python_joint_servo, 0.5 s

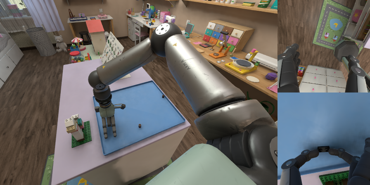R joints 108 18 -126 98 -57 12 9, 528 -95 13, 1 1 -100, -94 34 -1, 23, tips 0 -21 129, 23 102 129, 0 19 131, -23 103 129. L joints -7 139 -13 100 -58 44 -160, 421 557 251, 0 0 -100, 0 -100 0, 126, tips 0 76 145, 23 -74 147, 0 -74 147, -23 -74 147. Torso joints 642. Base. Head -32 43. Camera 125 -41 594, 62 -38 -69, -52 -85 0
right.servo_j([1.879, 0.308, -2.194, 1.716, -1.000, 0.208, 0.159])
right.gripper.move(0.023)
right.move_thumb(0.000, -0.021, 0.129)
right.move_index(0.023, 0.102, 0.129)
right.move_middle(0.000, 0.019, 0.131)
right.move_ring(-0.023, 0.103, 0.129)
left.servo_j([-0.126, 2.422, -0.218, 1.738, -1.008, 0.764, -2.785])
left.gripper.move(0.126)
left.move_thumb(0.000, 0.076, 0.145)
left.move_index(0.023, -0.074, 0.147)
left.move_middle(0.000, -0.074, 0.147)
left.move_ring(-0.023, -0.074, 0.147)
torso.move(0.642)
base.move(0.000, 0.000, 0.000)
head.move(-0.550, 0.759)

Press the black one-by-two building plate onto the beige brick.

right.servo_j([1.874, 0.307, -2.195, 1.714, -0.997, 0.204, 0.159])
right.gripper.move(0.004)
right.move_thumb(0.000, -0.018, 0.128)
right.move_middle(0.000, 0.015, 0.129)
